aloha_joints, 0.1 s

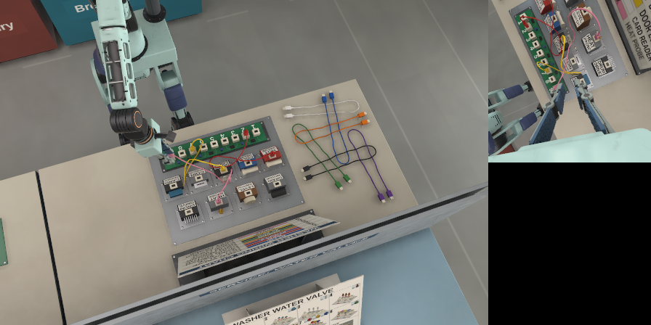R joints -4 22 -14 99 24 61 80, 526 15 226, 6 27 -96, 98 -19 0, 24. Torso joints 389. Base. Camera 1106 17 1550, -33 16 -93, 34 94 3
[-0.072, 0.392, -0.246, 1.726, 0.425, 1.060, 1.391, 0.17, 0.389, 0.000, 0.000, 0.000]

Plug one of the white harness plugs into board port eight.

[-0.276, 0.263, -0.328, 1.875, 0.125, 1.020, 1.716, 0.17, 0.389, 0.000, 0.000, 0.000]
